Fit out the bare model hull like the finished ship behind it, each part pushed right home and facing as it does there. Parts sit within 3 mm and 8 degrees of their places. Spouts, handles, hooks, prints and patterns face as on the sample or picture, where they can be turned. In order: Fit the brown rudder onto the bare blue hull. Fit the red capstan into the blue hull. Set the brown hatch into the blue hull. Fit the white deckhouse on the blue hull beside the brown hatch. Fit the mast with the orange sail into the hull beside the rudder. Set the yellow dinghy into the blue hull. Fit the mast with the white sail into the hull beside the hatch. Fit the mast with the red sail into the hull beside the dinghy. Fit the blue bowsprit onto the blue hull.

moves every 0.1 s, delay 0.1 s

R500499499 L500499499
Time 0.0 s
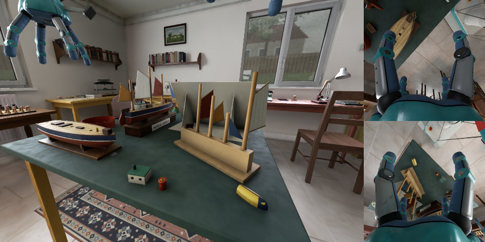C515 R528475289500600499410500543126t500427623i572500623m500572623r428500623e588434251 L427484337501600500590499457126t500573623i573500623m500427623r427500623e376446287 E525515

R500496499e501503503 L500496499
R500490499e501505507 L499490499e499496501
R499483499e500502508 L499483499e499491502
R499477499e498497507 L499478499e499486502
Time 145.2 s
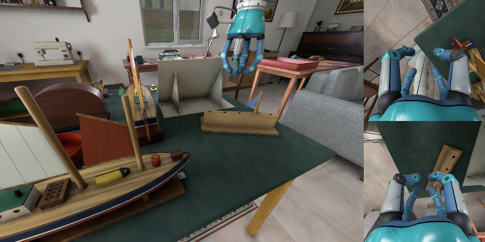C532 R542520344500600496559504580026t500481623i519500623m500520623r480500623e608461317 L401547242500600500446500584054t500533623i533500623m500466623r467500623e367472181 E472532

R513501509500519500500
R513501508500519500500
R513501508500518499500
R513501508500518499500
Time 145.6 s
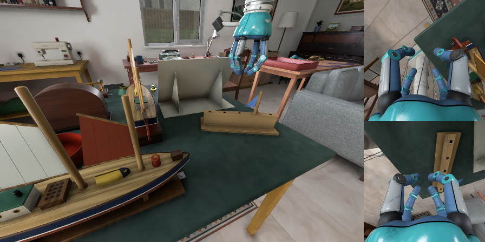C532 R548521348499600496580503560026t500481623i519500623m500520623r480500623e611460315 L401547242500600500446500584054t500533623i533500623m500466623r467500623e367472181 E472532

R513501509500518499500
R513501509500518499500
R513500508500518499500
R513500508500518499500
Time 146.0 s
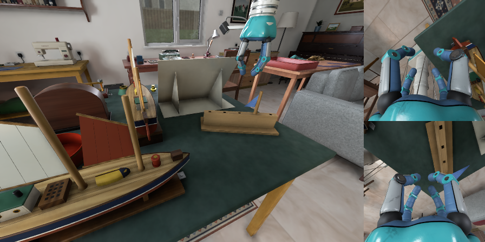C532 R553522352500600496593502536026t500481623i519500623m500520623r480500623e613460314 L401547242500600500446500584054t500533623i533500623m500466623r467500623e367472181 E472532

R513501509500518500500
R513501509500518500500
R513501508500518499500
R513501508500518499500
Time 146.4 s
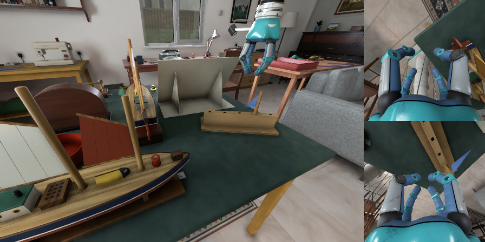C532 R559523356499600495600501508026t500481623i519500623m500520623r480500623e614460313 L401547242500600500446500584054t500533623i533500623m500466623r467500623e367472181 E472532

R513501509499518499500
R513501509499518499500
R512501508500518499500
R513501508500518499500e502498498
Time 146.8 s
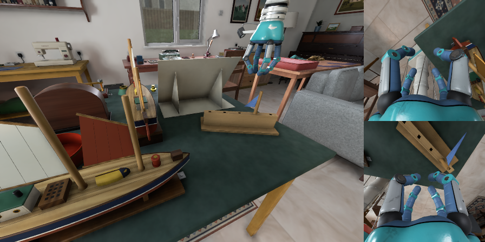C532 R565524361500600495598499480026t500481623i519500623m500520623r480500623e615460312 L401547242500600500446500584054t500533623i533500623m500466623r467500623e367472181 E472532

R513501509500518499500e501496498
R512500509500518499500
R512500508500518499500
R512501508500518499500
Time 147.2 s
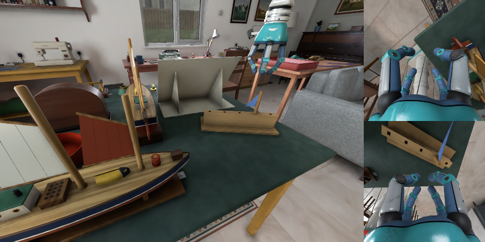C532 R570524365500600494589498454026t500481623i519500623m500520623r480500623e615459312 L401547242500600500446500584054t500533623i533500623m500466623r467500623e367471181 E472532

R511502507500518499500
R507502504500513500500e499498501
R504501502500508500500e498491500
R503500501500506500500e496488501
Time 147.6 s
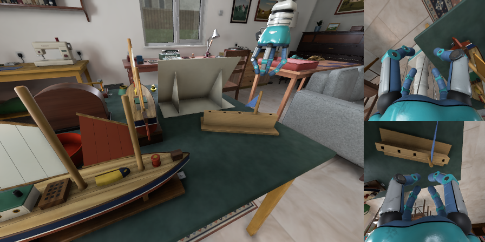C532 R574526367499600494576497435026t500481623i519500623m500520623r480500623e615460312 L401547242500600500446500584054t500533623i533500623m500466623r467500623e367472181 E472532

R499502500499504500500e491484503
R498502500499504500500e487476503
R504499502501506499500e486471501
R510501504501508499500e490480500
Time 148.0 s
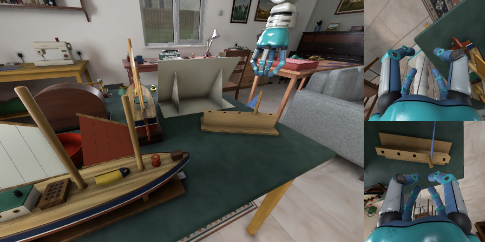C532 R574527368499600494571496429026t500481623i519500623m500520623r480500623e612452313 L401547242500600500446500584054t500533623i533500623m500466623r467500623e367472181 E472532

R512507505500509499500e491491503
R510512504500506500500e493498504
R505513502500502500500
R502508500
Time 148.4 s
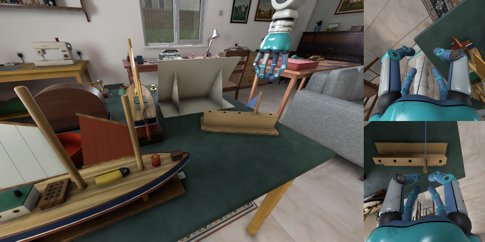C532 R578531370499600494563496422026t500481623i519500623m500520623r480500623e608446314 L401547242500600500446500584054t500533623i533500623m500466623r467500623e367471181 E472532

hold
hold
hold
R501507499
R501515499
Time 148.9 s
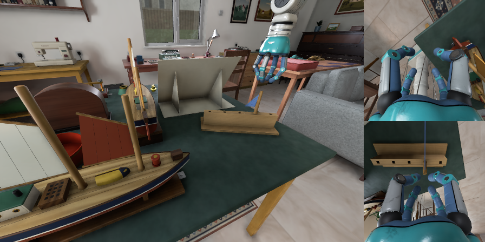C532 R578532370499600494563496422026t500481623i519500623m500520623r480500623e607447314 L401547242500600500446500584054t500533623i533500623m500466623r467500623e367471181 E472532

R501520499500500499500
R501521499
R501519499
R500514498
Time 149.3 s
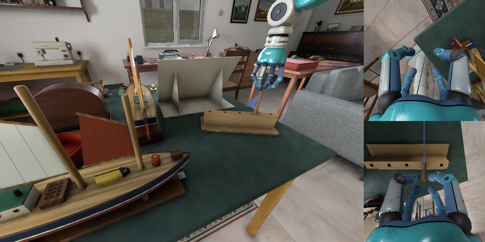C532 R579541370501600494563495422026t500481623i519500623m500520623r480500623e606450316 L401547242500600500446500584054t500533623i533500623m500466623r467500623e367471181 E472532

R500507499
hold
hold
hold
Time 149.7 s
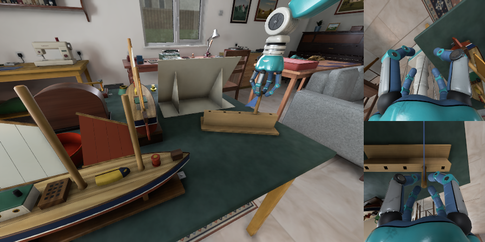C532 R579545370501600494563495422026t500481623i519500623m500520623r480500623e605452317 L401547242500600500446500584054t500533623i533500623m500466623r467500623e367471181 E472532

Rt500505500i496500500m500495500r505500500
hold
Rt500505500i495500500m500494500r505500500
Rt500505500i495500500m500494500r506500500
Rt500505500i495500500m500494500r506500500
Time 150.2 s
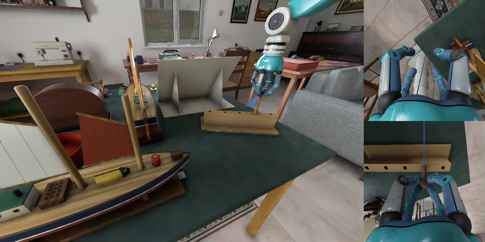C532 R579545370500600494563495422016t500486623i515500623m500515624r485500623e605452317 L401547242500600500446500584054t500533623i533500623m500466623r467500623e367471181 E472532

Rt500505500i495500500m500494500r506500500
Rt500505500i495500500m500494500r506500500
Rt500500499i495500500m500499499r502500499
Rt500513492i482500489m500480487r519500488
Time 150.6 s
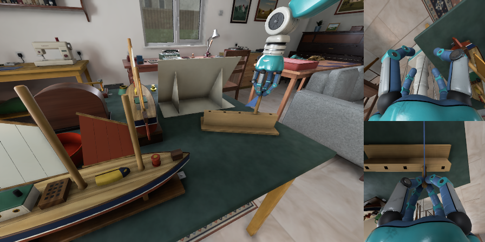C532 R579545370500600494563495422008t500490624i511500624m500511625r489500625e605452317 L401547242500600500446500584054t500533623i533500623m500466623r467500623e367471181 E472532

Rt500525481i468500472m500465470r534500471
Rt500532472i460500456m500458455r541500455
Rt500530473i461500458m500459456r540500456
Rt500530474i462500459m500460457r540500457
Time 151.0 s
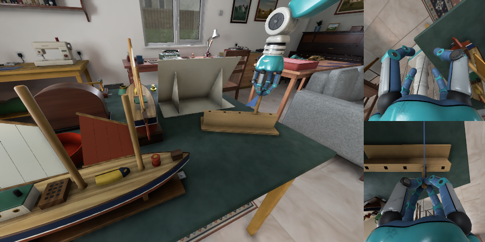C532 R579545370500600494563495422004t500491622i509500622m500509623r491500623e605452317 L401547242500600500446500584054t500533623i533500623m500466623r467500623e367471181 E472532

Rr539500458
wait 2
R500491500
R500484500
R501478500
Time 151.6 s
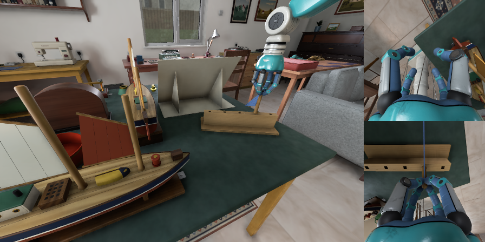C532 R579544370501600494563495422004t500492622i509500622m500509623r491500623e605452317 L401547242500600500446500584054t500533623i533500623m500466623r467500623e367471181 E472532

R501476500500499501500
R501477500499496504500
R501479499497492507500
R498482497497488509500
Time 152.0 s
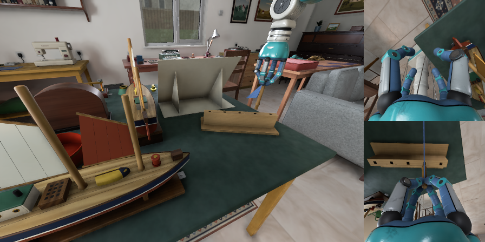C532 R579534370498600494565497424004t500492622i509500622m500509623r491500623e608449314 L401547242500600500446500584054t500533623i533500623m500466623r467500623e367471181 E472532

R495487493498487510500e507498495
R493494490498487511500e506499496
R493500489498486512500
R493502490499486512500
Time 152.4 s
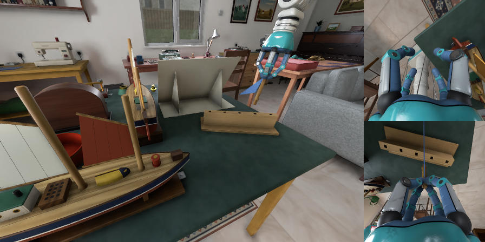C532 R576529368485598488578505438004t500492622i509500622m500509623r491500623e611448312 L401547242500600500446500584054t500533623i533500623m500466623r467500623e367472181 E472532

R494503492500487512500
R494503491500487512500
R493503490500487512500
R492504490501487513500
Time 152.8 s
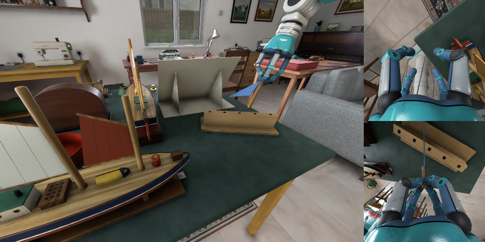C532 R573531363470594482587520455004t500492622i509500622m500509623r491500623e614451311 L401547242500600500446500584054t500533623i533500623m500466623r467500623e367472181 E472532

R492505489502488513500
R491506488502488513500
R491506488502488513500
R491506487503489513500
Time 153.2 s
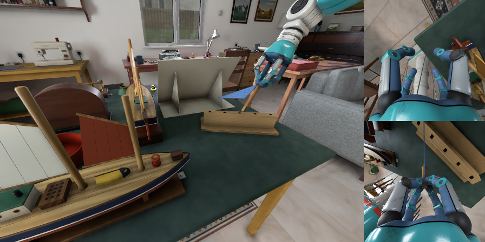C532 R569534359456587477588538473004t500492622i509500622m500509623r491500623e616455310 L401547242500600500446500584054t500533623i533500623m500466623r467500623e367472181 E472532

R490506487504489513500
R490507487504489514500
R490507487504489514500
R490507488505490514500
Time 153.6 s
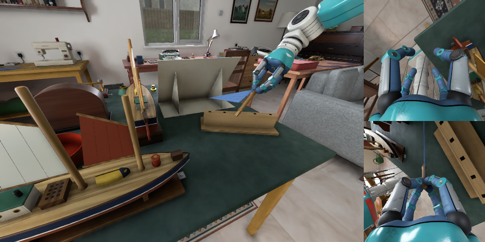C532 R565536354445579473583554488004t500492622i509500622m500509623r491500623e618458310 L401547242500600500446500584054t500533623i533500623m500466623r467500623e367472181 E472532

R490507488505490514500e505515498
R490507487505491514500e506517497
R491507487506491514500e506518497
R490506487507491515500e505516497
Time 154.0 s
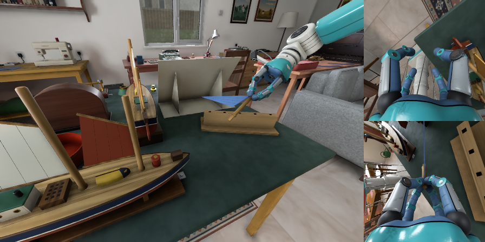C532 R559540348432566469568573506004t500492622i509500622m500509623r491500623e620464309 L401547242500600500446500584054t500533623i533500623m500466623r467500623e367472181 E472532

R490506487507492515500t500529475
R490507487507492514500e506525494
R490508487507493514500e507529493
R491507487507494515500e507528491
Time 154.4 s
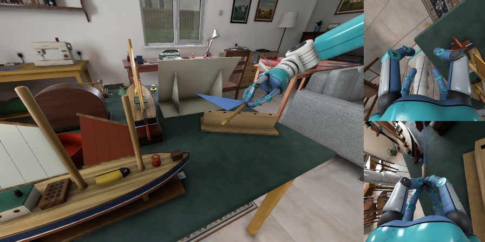C532 R554543342423554466549584522004t500492622i509500622m500509623r491500623e623473307 L401547242500600500446500584054t500533623i533500623m500466623r467500623e367472181 E472532

R490506487507494515500e504527493
R490507487508494515500e503527492
R490507488508495515500e501527493
R491507488508496515500e501527491
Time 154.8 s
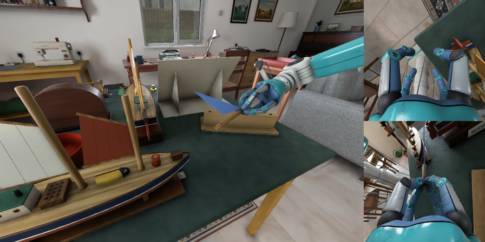C532 R549547336416539463526590536004t500492622i509500622m500509623r491500623e625485304 L401547242500600500446500584054t500533623i533500623m500466623r467500623e367472181 E472532

R490507487509497515500e501530489
R490507487509497515500e500530488
R490507487509497515500e497530488
R490507488509498515500e495531487
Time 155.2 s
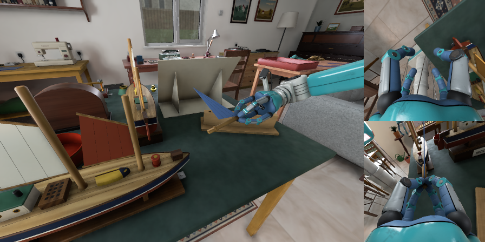C532 R545550331410524463503587549004t500492622i509500622m500509623r491500623e625498299 L401547242500600500446500584054t500533623i533500623m500466623r467500623e367472181 E472532

R490508488509498515500e493533486
R491508489509499515500e491534485
R491509490509500515500e489532485
R489512489507500511500e487530486
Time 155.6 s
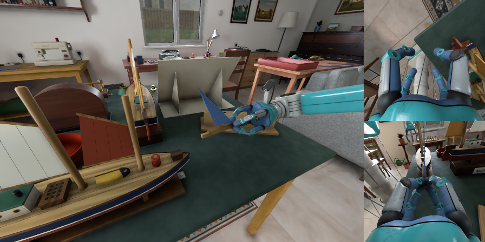C532 R540553326408508462482578560004t500492622i509500622m500509623r491500623e622512293 L401547242500600500446500584054t500533623i533500623m500466623r467500623e367472181 E472532

R487515489504500506500e487526488
R489514492e488519492
R493510495e491513495
R496505497
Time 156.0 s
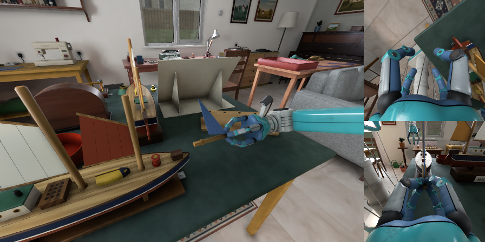C532 R535560322407500463474571566004t500492622i509500622m500509623r491500623e617523288 L401547242500600500446500584054t500533623i533500623m500466623r467500623e367472181 E472532

hold
hold
hold
R500499499
R498500499
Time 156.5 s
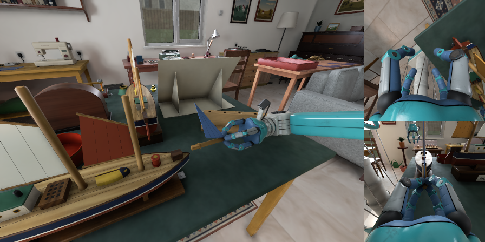C532 R534561321407500463474571566004t500492622i509500622m500509623r491500623e616525287 L401547242500600500446500584054t500533623i533500623m500466623r467500623e367472181 E472532

R496501498
R495501498
R495500497t499529476i462500458m499460457e496505497
R495500497e496506497
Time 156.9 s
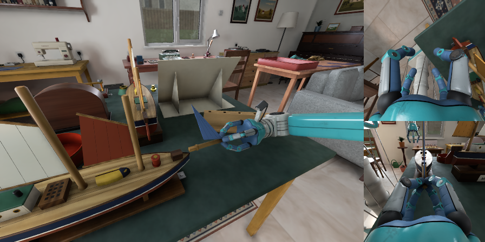C532 R532562321407500463474571566004t500492622i509500622m500509623r491500623e615526287 L401547242500600500446500584054t500533623i533500623m500466623r467500623e367472181 E472532

R495501497e497504498
R495500498500500499500e497504499
R495500498
R496501498
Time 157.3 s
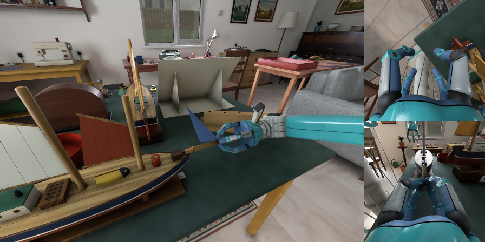C532 R530563320407501463474571566004t500492622i509500622m500509623r491500623e613528286 L401547242500600500446500584054t500533623i533500623m500466623r467500623e367472181 E472532

R496500497
R495499498e496506496
R495499497e495507495
R495499497e496506496
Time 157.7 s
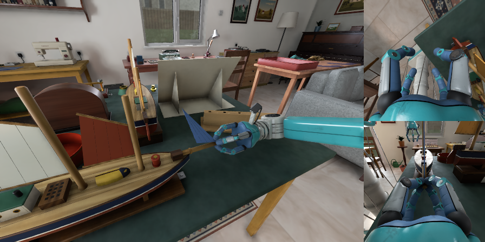C532 R528563319407501463474571566004t500492622i509500622m500509623r491500623e612529285 L401547242500600500446500584054t500533623i533500623m500466623r467500623e367472181 E472532

R495498498e497504498
R495498497
R493499496
R492499496t499528476m499460457
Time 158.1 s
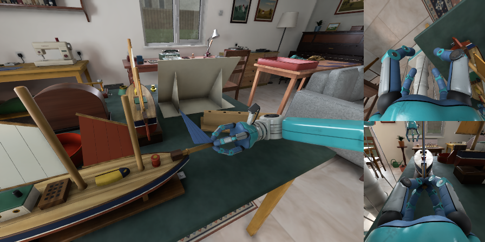C532 R526563318407501463475571566004t500492622i509500622m500509623r491500622e611531283 L401547242500600500446500584054t500533623i533500623m500466623r467500623e367472181 E472532

R492498496t499528476m499460457
R491498496t499528476m499460457
R491498495t499528476m499460457
R491498495t499528476m499460457
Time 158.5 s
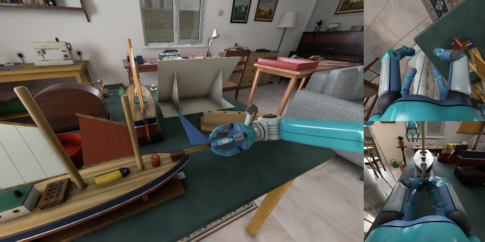C532 R524563317407501463475571566004t500492622i509500622m500509623r491500622e610531283 L401547242500600500446500584054t500533623i533500623m500466623r467500623e366472181 E472532

R491498495t499528476m499460457
R491498495t499528476m499460457
R492498496m499460457
Rt499528477m499460458
